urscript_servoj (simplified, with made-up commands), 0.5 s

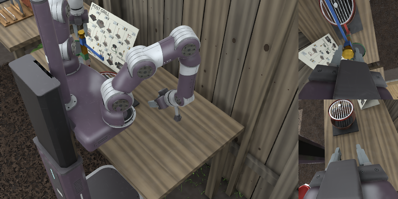R joints 25 36 23 125 -112 -46 -3, 302 -139 279, 0 73 -68, 100 -1 -1, 50. L joints 44 12 10 126 2 34 -171, 275 388 378, -1 -4 -100, -82 57 -2, 37. Torso joints 818. Base. Camera -441 -925 1427, 46 51 -73, 74 -67 0
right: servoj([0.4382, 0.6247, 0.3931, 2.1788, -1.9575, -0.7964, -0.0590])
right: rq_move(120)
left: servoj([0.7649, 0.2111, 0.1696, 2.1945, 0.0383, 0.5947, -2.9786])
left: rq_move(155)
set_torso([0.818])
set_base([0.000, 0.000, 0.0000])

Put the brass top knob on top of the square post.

right: servoj([0.4373, 0.6247, 0.3929, 2.1786, -1.9571, -0.7964, -0.0584])
left: servoj([0.7618, 0.2104, 0.1772, 2.1943, 0.0413, 0.5886, -3.0200])
left: rq_move(182)
set_base([0.000, 0.000, -0.0002])
